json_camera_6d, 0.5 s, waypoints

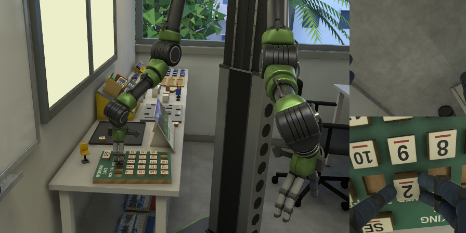R -228 172 1518, -4 95 32, 1 32 -95, 25, tips 0 -22 145, 12 20 147, -12 21 147. L 304 210 896, -3 94 33, 74 -20 64, 126, tips 0 75 145, 12 -74 147, -12 -74 147. Base. Camera 720, 3 -94 -33
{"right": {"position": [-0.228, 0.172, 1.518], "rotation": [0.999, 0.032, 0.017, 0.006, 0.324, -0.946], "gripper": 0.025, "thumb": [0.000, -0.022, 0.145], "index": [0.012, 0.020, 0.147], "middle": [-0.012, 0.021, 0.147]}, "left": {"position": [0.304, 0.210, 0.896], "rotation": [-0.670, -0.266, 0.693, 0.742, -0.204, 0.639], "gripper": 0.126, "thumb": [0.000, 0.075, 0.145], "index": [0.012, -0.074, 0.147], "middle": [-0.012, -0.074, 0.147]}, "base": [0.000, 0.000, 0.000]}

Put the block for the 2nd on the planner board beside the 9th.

{"right": {"position": [-0.228, 0.181, 1.521], "rotation": [0.999, 0.031, 0.018, 0.006, 0.323, -0.946], "gripper": 0.010, "thumb": [0.000, -0.014, 0.143], "index": [0.012, 0.013, 0.145], "middle": [-0.012, 0.014, 0.145]}, "left": {"position": [0.305, 0.210, 0.896], "rotation": [-0.670, -0.265, 0.694, 0.742, -0.204, 0.639], "gripper": 0.126, "thumb": [0.000, 0.075, 0.145], "index": [0.012, -0.074, 0.147], "middle": [-0.012, -0.074, 0.147]}, "base": [0.000, 0.000, 0.000]}
